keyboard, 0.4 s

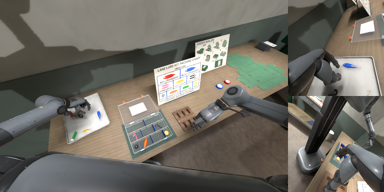R 332 575 220, -5 100 -5, -91 -7 -41, 96, tips 17 -13 122, 29 105 124, 6 107 125, -13 40 66. L -389 620 328, 5 99 -10, -39 -7 -92, 8, tips 17 -29 123, 25 -63 125, 6 -44 75, -13 -41 67. Base. Head 6 54. Camera 729, 0 81 58, 100 0 0

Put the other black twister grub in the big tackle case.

L> a87 r2 w14 i7 e1 x1
